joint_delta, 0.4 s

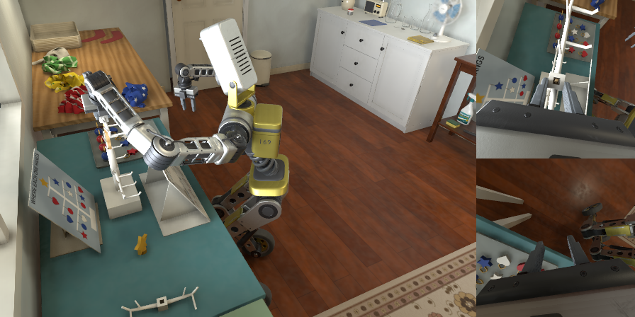R joints 79 75 -68 117 94 -107 -34, 351 -345 170, -9 -5 -99, -97 25 7, 45. L joints 118 50 -83 78 -63 89 159, 511 221 415, 32 -49 -81, -84 -54 0, 29. Torso joints 296. Base. Camera -92 1265 1026, 9 -81 -58, -99 -13 2

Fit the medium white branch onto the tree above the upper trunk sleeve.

L424563482612467412504490 B500500500
